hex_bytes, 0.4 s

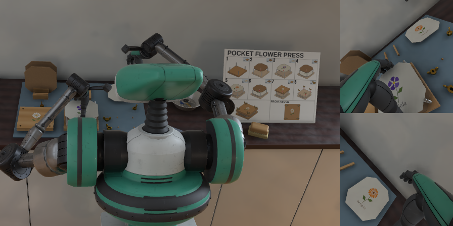R -9 1063 1675, 0 100 -1, -39 1 92, 96, tips 15 -28 114, 21 121 115, 4 122 115, -13 123 112, -29 119 90. L -195 1126 1467, 1 100 1, 14 1 -99, 96, tips 16 21 118, 21 -114 119, 4 -113 121, -13 -113 119, -28 -106 101. Base. Camera 1184, 7 60 80, 99 -12 0

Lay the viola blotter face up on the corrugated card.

8008008008008008000008008008008008008008008008008008008008008008007FE8028C9800800800000800800800800800800800800800800800800800800800800800800
